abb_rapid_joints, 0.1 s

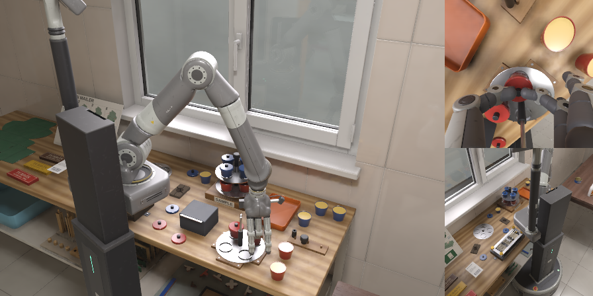R joints 51 35 -3 122 -3 28 66, 329 -358 67, 0 0 -100, -64 -77 0, 7, tips 0 -17 157, 30 95 177, 0 14 159, -30 95 176. Torso joints 785. Base. Camera -635 -1139 1098, 62 62 -48, 70 -71 0
MoveAbsJ [50.6,34.6,-2.8,121.6,-2.9,27.6,66.1], vmax, fine, tool0;
g_MoveTo 6.8;
Set_thumb [0.0,-16.6,157.0];
Set_index [30.3,94.6,176.5];
Set_middle [0.0,13.5,159.5];
Set_ring [-30.3,95.1,175.7];
Set_torso [785.2];
Set_base [0.0,0.0,0.0];

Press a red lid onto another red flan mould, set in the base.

MoveAbsJ [50.7,34.7,-2.7,121.6,-2.8,27.5,66.0], vmax, fine, tool0;
g_MoveTo 0.0;
Set_thumb [0.0,-6.1,151.3];
Set_index [30.3,95.3,175.7];
Set_middle [0.0,-4.5,148.5];
Set_ring [-30.3,95.7,175.5];
